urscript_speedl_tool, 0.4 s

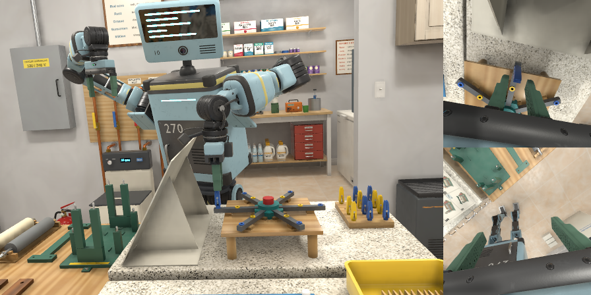R -450 19 1374, 0 100 0, -87 0 50, 110. L -27 277 948, 0 100 0, 10 0 100, 28. Base. Camera 1336, -1 18 98, 100 6 0

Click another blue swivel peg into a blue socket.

speedl(in_tool([0.000, 0.000, 0.000, 0.00, 0.00, 0.00]), a=5) # right
rq_move(0) # right
speedl(in_tool([-0.227, 0.040, -0.015, 0.00, 0.00, 0.00]), a=5) # left
rq_move(189) # left
set_base([0.000, 0.000, 0.000])
